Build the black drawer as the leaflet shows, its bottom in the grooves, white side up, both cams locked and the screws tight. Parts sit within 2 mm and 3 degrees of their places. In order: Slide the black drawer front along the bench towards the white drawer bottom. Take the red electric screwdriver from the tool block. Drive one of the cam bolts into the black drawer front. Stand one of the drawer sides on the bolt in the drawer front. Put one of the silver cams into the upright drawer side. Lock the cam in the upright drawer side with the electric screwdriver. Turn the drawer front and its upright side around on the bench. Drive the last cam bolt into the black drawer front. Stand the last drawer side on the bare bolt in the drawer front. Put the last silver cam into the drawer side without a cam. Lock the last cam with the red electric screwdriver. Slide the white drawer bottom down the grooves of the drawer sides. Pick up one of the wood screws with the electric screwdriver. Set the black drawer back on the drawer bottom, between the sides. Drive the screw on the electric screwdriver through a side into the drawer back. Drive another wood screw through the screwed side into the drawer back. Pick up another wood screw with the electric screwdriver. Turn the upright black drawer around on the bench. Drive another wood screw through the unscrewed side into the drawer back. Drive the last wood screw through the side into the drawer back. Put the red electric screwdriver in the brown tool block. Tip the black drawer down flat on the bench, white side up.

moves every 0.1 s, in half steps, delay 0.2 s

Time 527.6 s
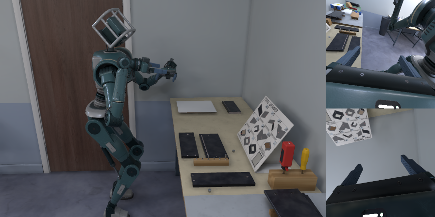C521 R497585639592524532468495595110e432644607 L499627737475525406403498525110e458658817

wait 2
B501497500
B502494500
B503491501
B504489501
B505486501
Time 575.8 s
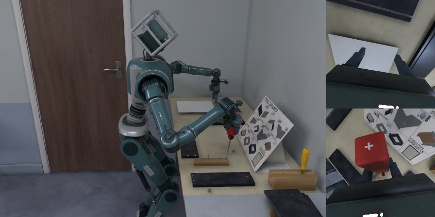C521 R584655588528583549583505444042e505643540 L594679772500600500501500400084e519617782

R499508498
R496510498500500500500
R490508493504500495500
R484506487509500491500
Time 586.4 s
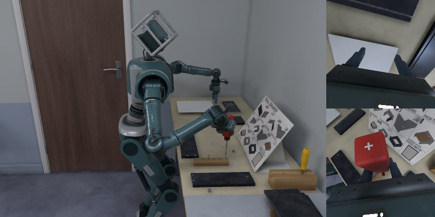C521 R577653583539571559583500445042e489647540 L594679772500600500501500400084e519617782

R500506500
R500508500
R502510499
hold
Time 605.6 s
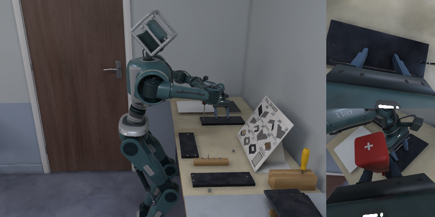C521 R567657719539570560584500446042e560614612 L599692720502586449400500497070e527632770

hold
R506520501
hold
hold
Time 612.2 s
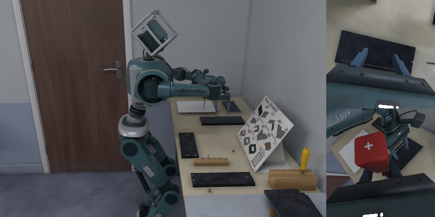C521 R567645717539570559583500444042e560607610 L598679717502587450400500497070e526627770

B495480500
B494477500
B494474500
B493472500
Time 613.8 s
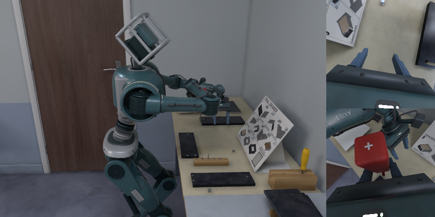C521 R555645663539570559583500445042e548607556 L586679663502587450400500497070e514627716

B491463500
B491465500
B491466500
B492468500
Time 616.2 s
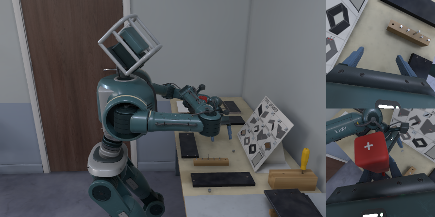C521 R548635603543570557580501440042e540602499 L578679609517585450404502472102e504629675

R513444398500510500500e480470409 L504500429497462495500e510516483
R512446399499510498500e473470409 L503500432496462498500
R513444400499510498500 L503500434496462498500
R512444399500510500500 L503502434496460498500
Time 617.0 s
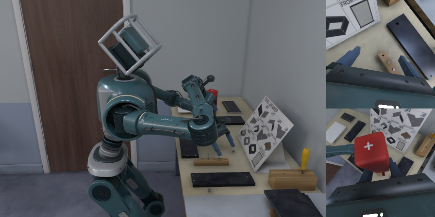C521 R553612561550570551571500429042e526592461 L580679581547580463434504425110e510639663

R512444399499510498500e434486431 L501502436496460498500
R513444400499510498500e433490437 L502502437496460498500
R513444400500510500500 L501500436498462497500
R513444400500510500500 L501500436498462497500e524512417
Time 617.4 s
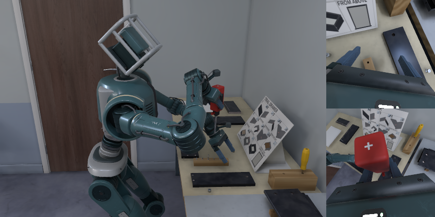C521 R556601540554570547566500425042e513590446 L580679567558578476458503409110e515646647

R513444400500510500500 L501502436497462495500e532496416
R510448407500510500500 L501500436497462495500e538476419
R507466441 L499500437497462495500e539466416
L500500441496464498500e532464416
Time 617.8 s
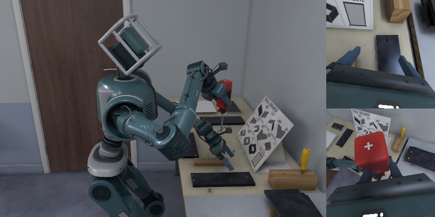C521 R559590519556571543560501420042e501589437 L581680553565575491485502401110e521646630

L499502464497478500500e520474445
R500500503 L500500486e511484480
L499500498500498500500e506492498
hold
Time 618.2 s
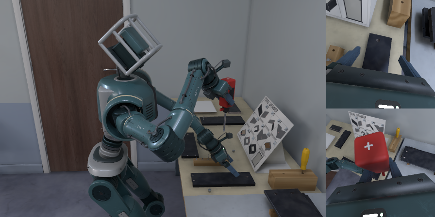C521 R559588517557571542560500420042e499589437 L581679545567574501502500400110e526640618

L500500500
hold
hold
hold
R500498500
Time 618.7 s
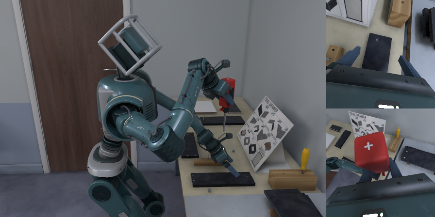C521 R559588517557571542559500420042e499589437 L581680545567574502502500400110e526640618

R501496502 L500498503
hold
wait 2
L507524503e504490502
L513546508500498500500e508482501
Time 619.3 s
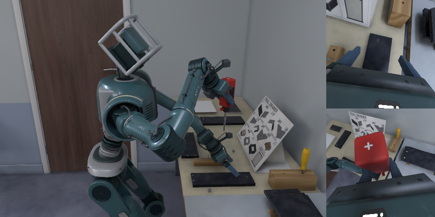C521 R559588517557571542559500420042e500589437 L581679545567574502502500400110e526640618

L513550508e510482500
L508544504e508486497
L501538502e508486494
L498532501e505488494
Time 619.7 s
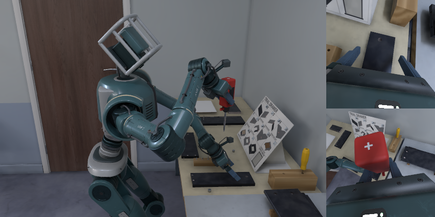C521 R559588517557571542559500420042e500589437 L583688546567574502503500400110e528636618

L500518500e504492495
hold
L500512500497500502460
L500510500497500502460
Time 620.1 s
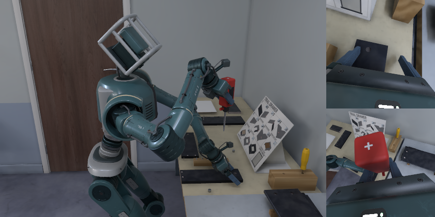C521 R559588517557571542560500420042e500589437 L583692547568573503503501400110e529634616

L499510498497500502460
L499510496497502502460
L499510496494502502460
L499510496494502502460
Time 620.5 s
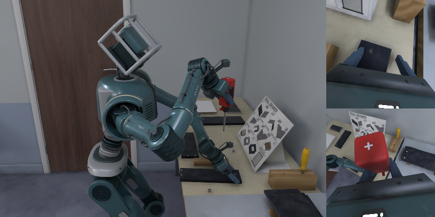C521 R559588517557571542559500420042e500589437 L583692547568574505504502400083e529634616

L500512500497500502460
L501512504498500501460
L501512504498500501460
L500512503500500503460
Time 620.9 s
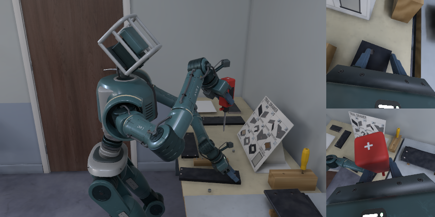C521 R559588517557571542559500420042e500589437 L583692546568574502503500400047e529634617

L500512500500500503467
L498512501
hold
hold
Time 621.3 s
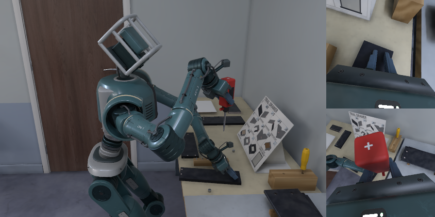C521 R559588517557571542559500420042e500589437 L584692546568573502503500400011e529634617

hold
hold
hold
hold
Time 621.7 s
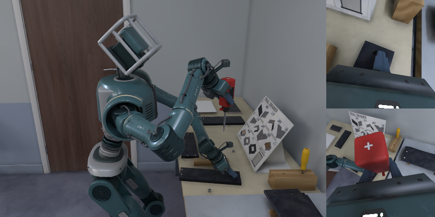C521 R559588517557571542559500420042e500589437 L583692547568573502503500400000e529634617

L497490500e508482504
L493468500500502503525e517464510
L482454505500508500500e517460525
L465462513500512500540
L458468513500514500540
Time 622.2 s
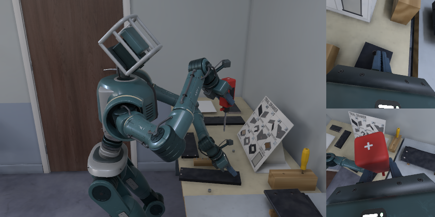C521 R559588517557571542559500420042e500589437 L582686547567574500501500400012e532629619

L456470514500516500540
L455472512500518500540
L458474513500516500540
L473484507501508502540
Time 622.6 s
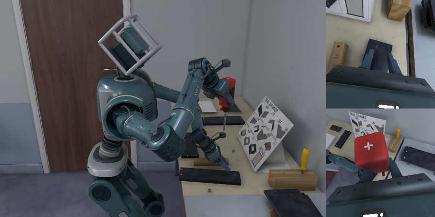C521 R559588517557571542560500420042e500589437 L572680550567574492489500401048e532625628

L491494501501502502540
L499500498500500500540
L500500500500500500535
hold
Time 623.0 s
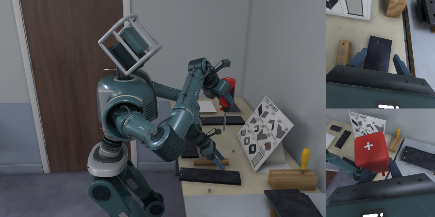C521 R559588517557571542559500420042e500589437 L569678551566574490485500401084e532624630

hold
hold
hold
L503526500
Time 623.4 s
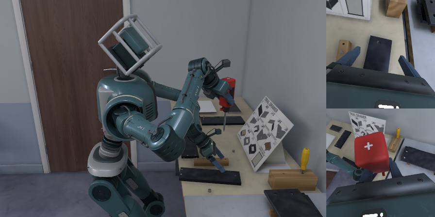C521 R559588517557571542559500420042e500589437 L569678551566574490485500401110e532624630

L506552501500498500500
L504560502
L501548502
R497498500 L498540501
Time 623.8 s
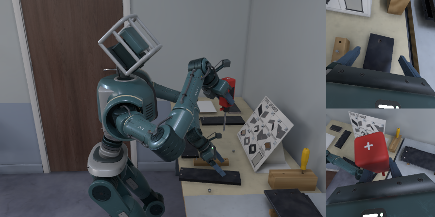C521 R559588517557571542559500420042e500589437 L570686551566574491486500401110e531629629

L498534501
L500520500
hold
L500500500
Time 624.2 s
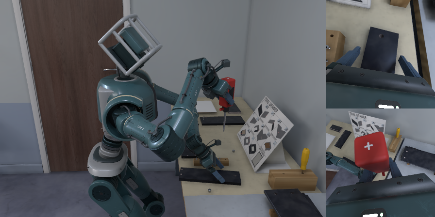C521 R559588517557571542560500420042e500589437 L570693551566574491486500401110e530632629

L500500500500500500460
L500500500500500500460
L500500500500500500460
L500500500500500500460
L498500501500500500490
